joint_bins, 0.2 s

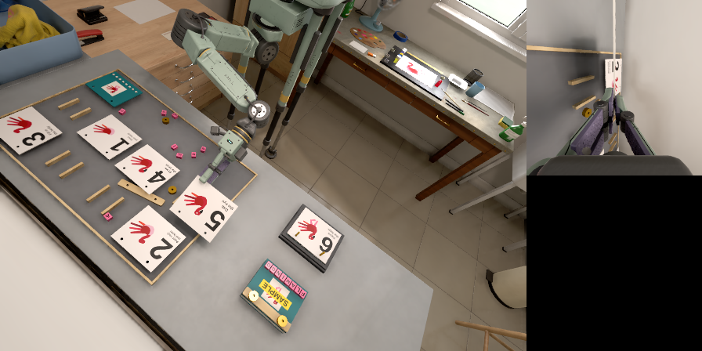R joints 22 108 -95 108 43 -81 6, 846 252 905, 88 -1 -47, 47 0 88, 2. Torso joints 549. Base. Camera 1180 486 1554, -58 -14 -80, -56 79 26

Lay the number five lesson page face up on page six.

105 129 125 125 127 111 139 0 127 128 128 128
